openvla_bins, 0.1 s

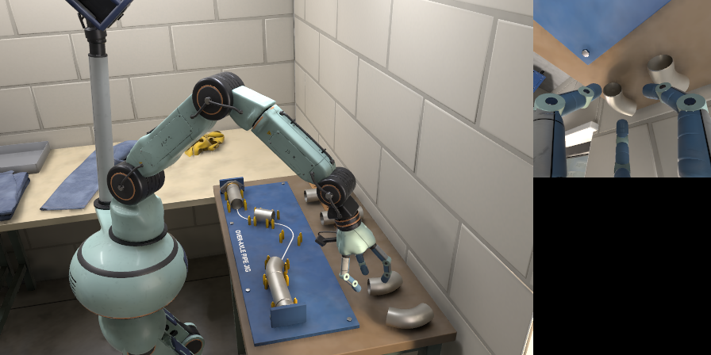R 248 245 1172, 35 89 29, 79 -45 41, 60, tips 0 -38 147, 33 19 146, -33 20 147. Base. Camera 861, -4 -89 -46

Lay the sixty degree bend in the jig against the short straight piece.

142 134 122 125 125 129 108 128 128 128 128 128 128 128 128 128 128 128 128
